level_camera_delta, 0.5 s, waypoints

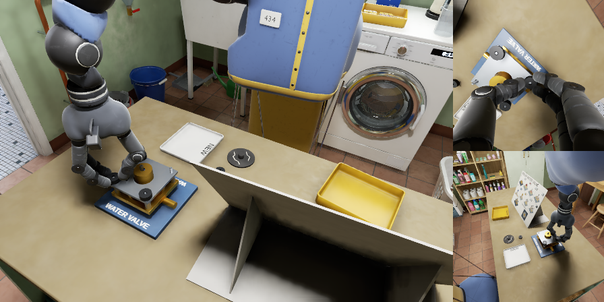R -218 456 441, 1 100 0, -98 1 -20, 14, tips 0 -18 176, 15 18 178, -15 19 179. Camera 552, 2 66 75, 100 -3 0

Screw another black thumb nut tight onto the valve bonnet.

R499502498501615500487t500510496i500490497m500489496
